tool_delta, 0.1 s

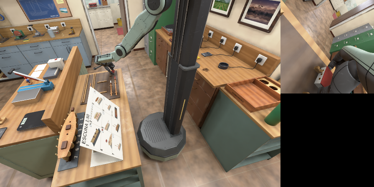R -358 764 1197, 42 91 4, -9 0 100, 32, tips 19 20 149, 20 90 150, 8 53 89, -14 48 80. Base. Camera 796, -5 68 73, 100 7 0

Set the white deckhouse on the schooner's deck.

R500500500500500500482t501516497i502485497m500499496r500500496
